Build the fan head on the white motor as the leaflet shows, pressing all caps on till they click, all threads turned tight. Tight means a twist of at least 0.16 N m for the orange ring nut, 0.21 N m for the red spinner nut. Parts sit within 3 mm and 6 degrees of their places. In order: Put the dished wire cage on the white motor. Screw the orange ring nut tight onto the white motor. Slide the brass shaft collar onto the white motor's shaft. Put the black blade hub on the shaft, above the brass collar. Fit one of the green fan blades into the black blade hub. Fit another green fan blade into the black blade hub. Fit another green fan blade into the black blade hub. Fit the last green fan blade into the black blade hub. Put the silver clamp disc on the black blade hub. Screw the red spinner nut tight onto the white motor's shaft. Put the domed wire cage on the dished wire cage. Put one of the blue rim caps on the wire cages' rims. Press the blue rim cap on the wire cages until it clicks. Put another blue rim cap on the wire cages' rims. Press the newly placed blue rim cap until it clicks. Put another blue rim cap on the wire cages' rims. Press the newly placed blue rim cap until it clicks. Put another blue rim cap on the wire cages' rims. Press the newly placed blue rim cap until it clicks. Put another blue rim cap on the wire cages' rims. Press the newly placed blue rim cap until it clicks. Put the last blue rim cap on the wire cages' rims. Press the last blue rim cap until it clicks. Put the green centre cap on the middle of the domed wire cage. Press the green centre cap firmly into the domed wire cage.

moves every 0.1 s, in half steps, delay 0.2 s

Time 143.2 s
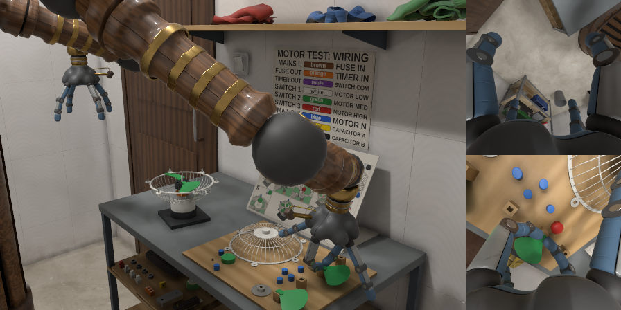C516 R556650499488598514576500565007t500487664i644500660m500513664r358500661e519543402 L357577661500600500577500436195t500610679i610500679m500390679r390500679e424518583

hold
Rr504500503
R497494501t500504498i495500503r505500504
R497488501
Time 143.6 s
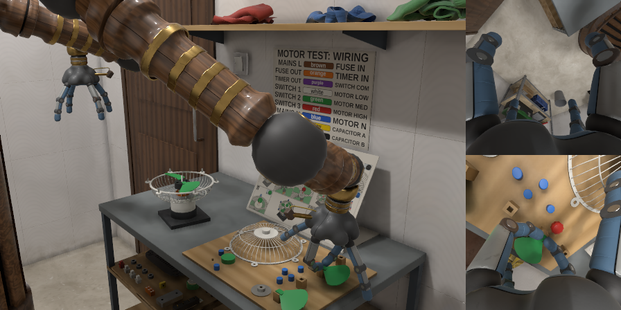C516 R556650499488598514576500565007t500487664i635500666m500513664r365500666e519543402 L357577661500600500577500436195t500610679i610500679m500390679r390500679e424518583

R497474501i496500503r504500503
R497456501
R490436508501498498500e517470492
R482420517499494497500
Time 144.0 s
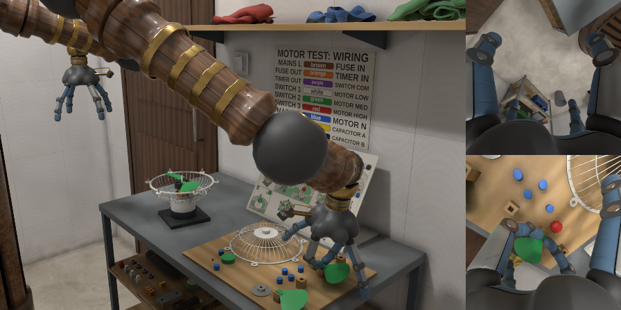C516 R556647499488598514576500565007t500487664i631500669m500513664r370500669e519542401 L357577661500600500577500436195t500610679i610500679m500390679r390500679e424518583

R465410532498486499500
R448404552498480499500
R435408569498474499500e540462541
R422418580498468499500e545464559
